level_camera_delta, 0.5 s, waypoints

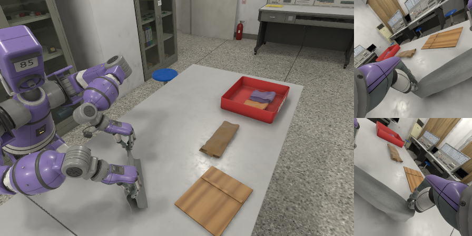R -176 636 480, 11 99 2, 97 -11 22, 0, tips 15 39 124, 23 50 126, 4 48 125, -12 47 122. L -225 637 689, 11 99 3, -97 11 -22, 0, tips 14 -39 125, 19 -53 126, 3 -48 126, -13 -47 122. Base. Camera 1543, -2 59 81, 100 4 0

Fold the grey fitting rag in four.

R453532489502499494500t503527488i496484493m501492496 L453531489502500494500t504470486i500517493m502509495r500500500 B500500500
